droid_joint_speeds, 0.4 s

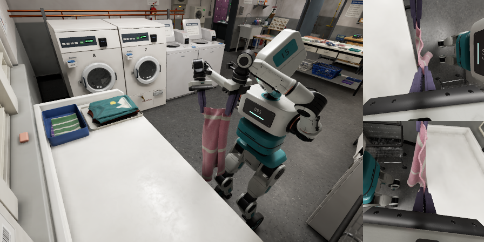R joints 130 60 -98 107 -49 78 -30, 417 -159 1177, 15 54 -82, 98 -19 6, 3. L joints 137 9 -95 63 -46 107 -28, 411 14 1263, 1 -8 -100, -100 -1 0, 7. Torso joints 350. Base. Camera 1037 528 1731, -47 -68 -57, -84 53 6

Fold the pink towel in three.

[0.15, -0.55, 0.05, -0.60, 0.05, 0.69, -0.17, 1.00, -0.01, 0.08, 0.01, 0.06, 0.01, -0.02, 0.03, 0.94, 0.000, 0.000, 0.000, 0.000]
